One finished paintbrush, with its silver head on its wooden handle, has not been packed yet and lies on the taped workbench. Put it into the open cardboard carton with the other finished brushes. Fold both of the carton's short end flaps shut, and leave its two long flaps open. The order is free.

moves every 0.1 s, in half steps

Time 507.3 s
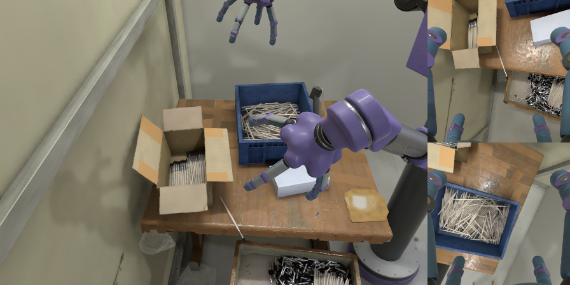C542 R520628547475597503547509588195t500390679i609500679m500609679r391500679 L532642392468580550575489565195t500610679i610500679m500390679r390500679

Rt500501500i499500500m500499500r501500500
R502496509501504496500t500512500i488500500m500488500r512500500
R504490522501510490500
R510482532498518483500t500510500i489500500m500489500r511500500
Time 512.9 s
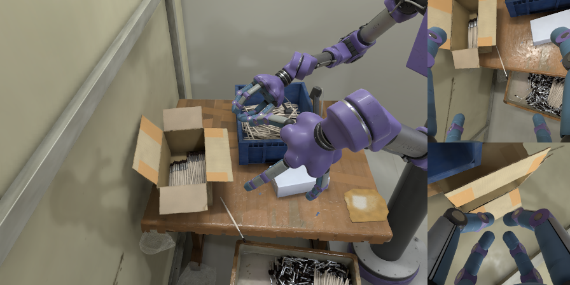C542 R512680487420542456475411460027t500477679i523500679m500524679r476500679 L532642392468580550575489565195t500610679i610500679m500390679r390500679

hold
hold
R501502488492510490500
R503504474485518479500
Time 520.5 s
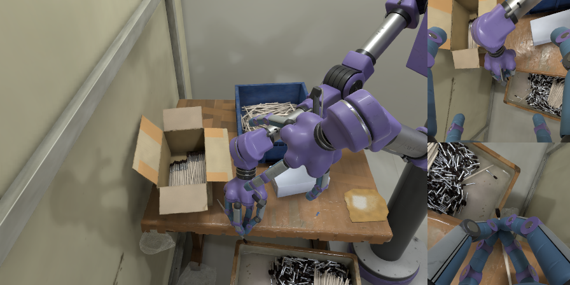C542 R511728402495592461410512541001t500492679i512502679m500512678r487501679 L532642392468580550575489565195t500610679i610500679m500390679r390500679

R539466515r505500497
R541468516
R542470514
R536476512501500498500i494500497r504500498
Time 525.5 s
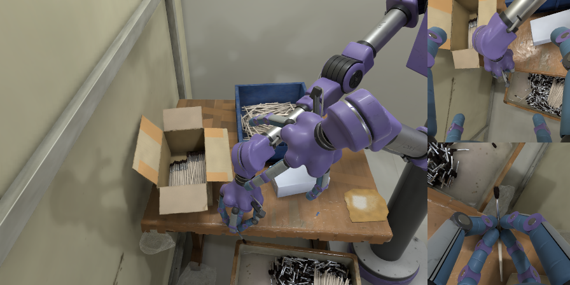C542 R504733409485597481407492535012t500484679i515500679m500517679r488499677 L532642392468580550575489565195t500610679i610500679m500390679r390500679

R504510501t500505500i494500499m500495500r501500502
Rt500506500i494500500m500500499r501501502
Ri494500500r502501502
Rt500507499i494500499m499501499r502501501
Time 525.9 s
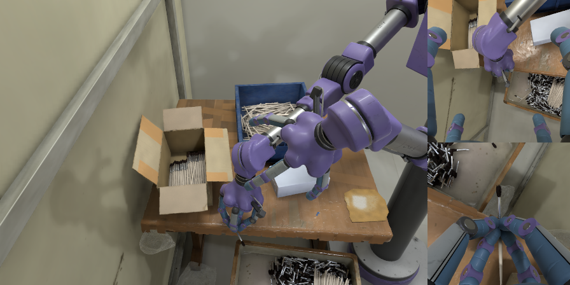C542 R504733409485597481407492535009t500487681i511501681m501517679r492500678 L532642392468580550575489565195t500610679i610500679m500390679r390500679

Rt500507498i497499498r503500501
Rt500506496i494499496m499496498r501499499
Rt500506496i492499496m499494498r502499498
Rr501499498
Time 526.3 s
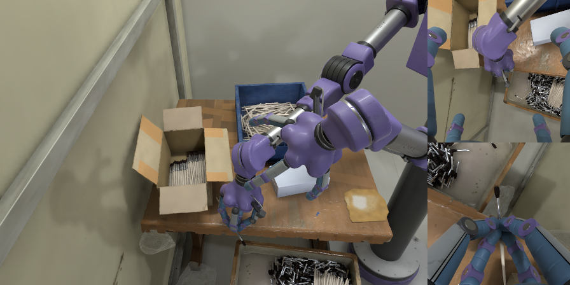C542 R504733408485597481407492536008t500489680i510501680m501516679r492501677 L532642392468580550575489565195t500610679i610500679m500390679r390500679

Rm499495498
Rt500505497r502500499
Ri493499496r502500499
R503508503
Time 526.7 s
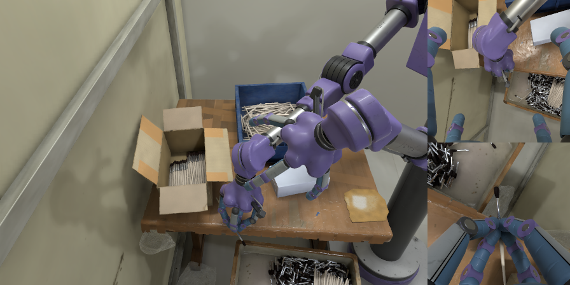C542 R504733408484597481407492536008t500488680i510501680m501516679r491501677 L532642392468580550575489565195t500610679i610500679m500390679r390500679

R503506503t500505497
R503504503
R501502502r501500499
R501500502
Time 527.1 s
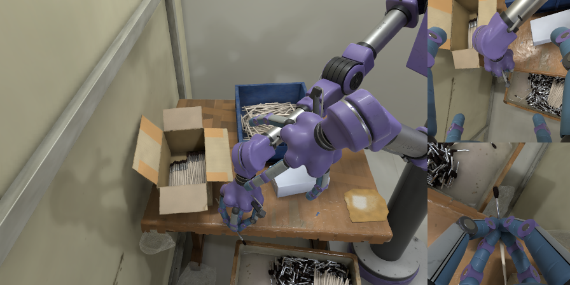C542 R504733408485597481407492536008t500488680i509501680m501516679r491501678 L532642392468580550575489565195t500610679i610500679m500390679r390500679

R501498502r502501499
R499496502
R498494499t500504498
R498492499i494500497
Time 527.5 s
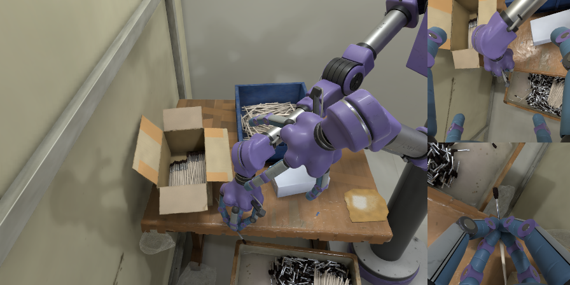C542 R504733409485597481407493536008t500488680i509501680m500516679r490502678 L532642392468580550575489565195t500610679i610500679m500390679r390500679

R500492500
R502490501t500504497
R504486501
R510480501
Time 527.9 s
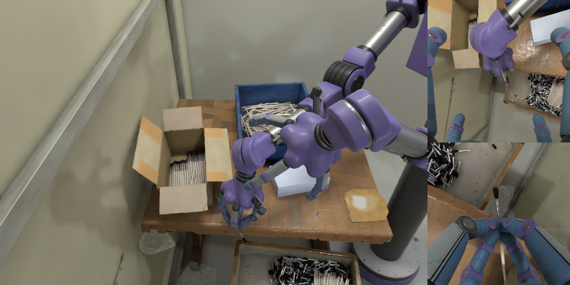C542 R505730409485597481407492536008t500488679i509501680m500516679r490502678 L532642392468580550575489565195t500610679i610500679m500390679r390500679

R518474503
R529472506t500503499i498500499m499495500r497500501
R539470509
R543470510m500494500
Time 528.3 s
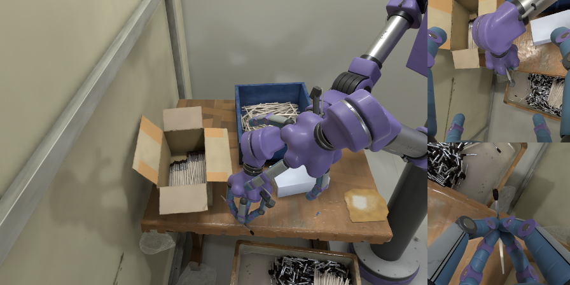C542 R512723410485597480407492536007t500488680i510501680m499515680r488502679 L532642392468580551575489565195t500610679i610500679m500390679r390500679

R543472510m500492499
R537478508m500491498r499500500
R528484506t500501498i495500497m500493496r502500498
R515490504t500503497i493500496m501492495r505500497
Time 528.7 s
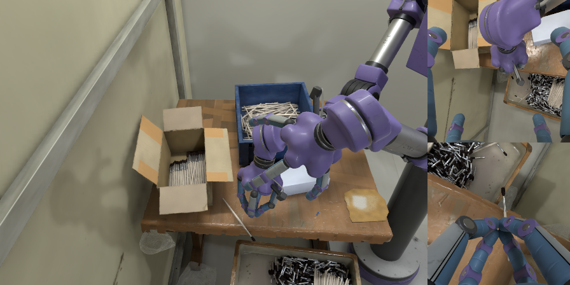C542 R519719412484597480407492536005t500488679i510501680m499512681r487501679 L532642392468580551575489565195t500610679i610500679m500390679r390500679

R508496502m501493495
Rt500503498
Ri494501497
hold
R498500499i495500497m500494496
R492500500502500501500t500499499i500500498m500498497r500501499
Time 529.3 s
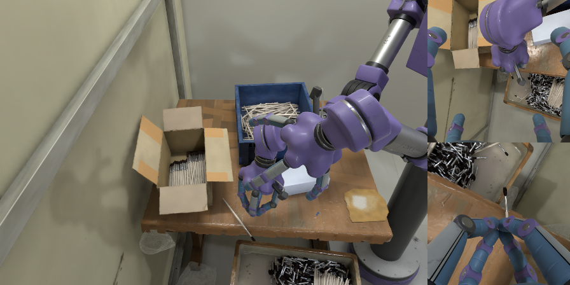C542 R519719412485597481407493536005t500488679i509501679m499512680r488501678 L532642392468580550575489565195t500610679i610500679m500390679r390500679

R482500499504502499500t500492499i508500499m500505498r494501500
R473512499509502498500t500488500i514500500m500510499r489501501
R466528501511502499500
R466542501509502498500r493500501
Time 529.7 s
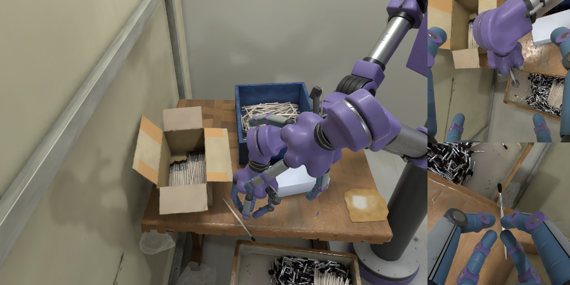C542 R514722412486598487407491536023t500477678i520500679m499519678r480501678 L532642392468580550575489565195t500610679i610500679m500390679r390500679

R468544502507502498500t500499500
R479540502506500500500i501500500m501501500r499499500
R487534501t500501500r500499500
R496530501
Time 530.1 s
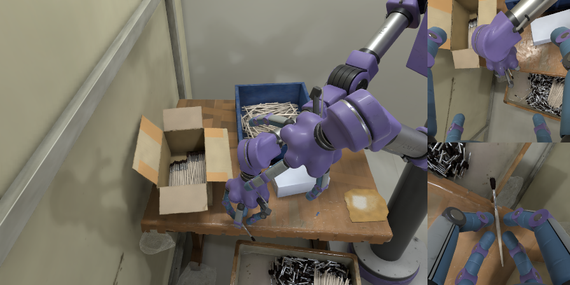C542 R509730413487599491407491536027t500476679i523500679m500522678r477501679 L532642392468580550575489565195t500610679i610500679m500390679r390500679

R498524499
R500518500t500501500r501500500
R500514500i499500500
R504516501501502498500t500501500i496500498m500497499r502499499
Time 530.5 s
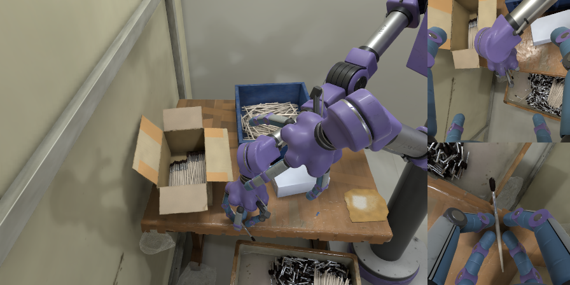C542 R509733412486599491407491536024t500478678i523500679m500522678r479501678 L532642392468580550575489565195t500610679i610500679m500390679r390500679

R508514502t500501500i495500498m500496499r503499499
R513512504502504494500m500496498
R519510507502506492500
R523506506503508490500t500498501
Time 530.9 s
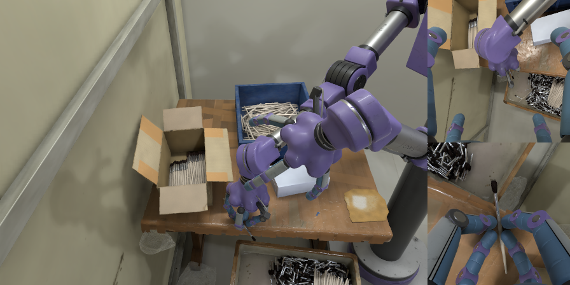C542 R511734413490599492408494539016t500482676i519500677m500518677r483500676 L532642392468580550575489565195t500610679i610500679m500390679r390500679

R529504506504512487500m500499500
R533502507504518485500
R535500508504522485500
R538500506501524488500t500497502i504500502m500505503r495500502
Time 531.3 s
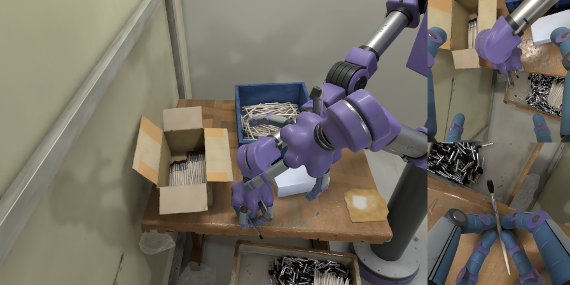C542 R518734414499600495413501550017t500480677i518500677m500517676r482500677 L532642392468580550575489565195t500610679i610500679m500390679r390500679

R538500506498526493500m500506503
R539502509497526497500m500505502r496500502
R537502510498524499500
R527502507501520498500m499503501
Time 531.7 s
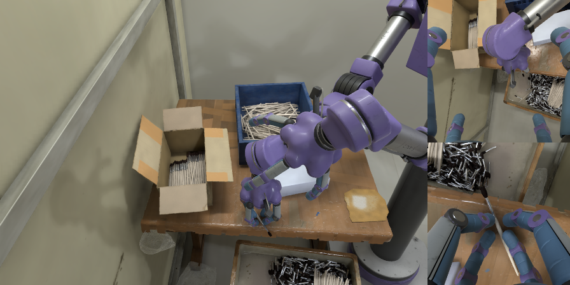C542 R525733416500600493424504565024t500478679i522500679m501522678r479500678 L532642392468580550575489565195t500610679i610500679m500390679r390500679

R519502505499514498500
R510500503494506498500m498502501
R504496501490500499500
R498492501482498499500
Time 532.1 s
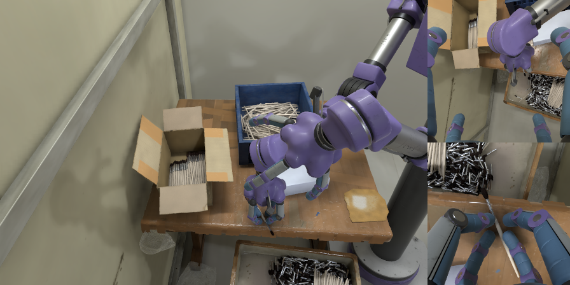C542 R527733416500599489428507569025t500478679i522500679m500523679r478500679 L532642392468580550575489565195t500610679i610500679m500390679r390500679

R497490503474496497500
R497488503466496497500m501499500
R497490503463496498500
R498492506463494498500
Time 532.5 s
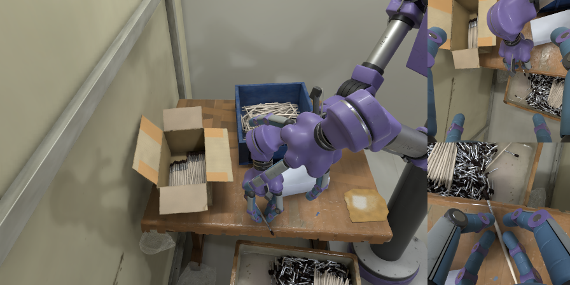C542 R527730416502595467426523563025t500478679i522500679m500523679r478500679 L532642392468580550575489565195t500610679i610500679m500390679r390500679

R498492506466494497500
R496494505471496498500
R497496503480498499500
R499500502488498499500
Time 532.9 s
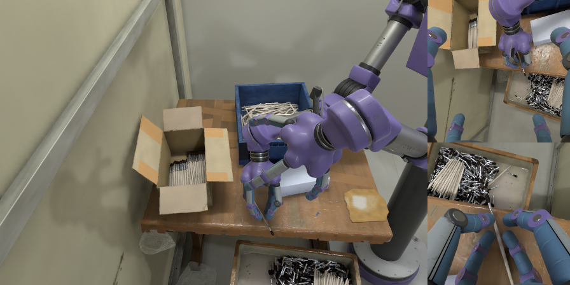C542 R527729416504586449425536555025t500478679i522500679m500522679r478500679 L532642392468580550575489565195t500610679i610500679m500390679r390500679

hold
hold
hold
R501502502500498500500
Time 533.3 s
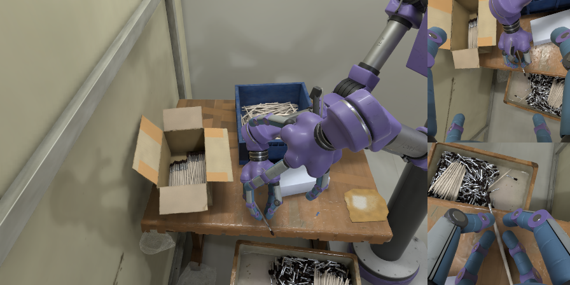C542 R527729416505585447424538554025t500478679i522500679m500522679r478500679 L532642392468580550575489565195t500610679i610500679m500390679r390500679

R500504506500490500500
R500508508500482500500
R498508508500478500500
R498508506500480500500
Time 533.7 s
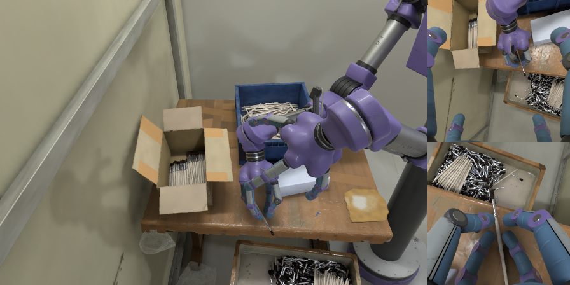C542 R527730418511585448418537543025t500478679i522500679m500522679r478500679 L532642392468580550575489565195t500610679i610500679m500390679r390500679

R500508506500482500500
R499508504500488500500
R499510502
R500512500
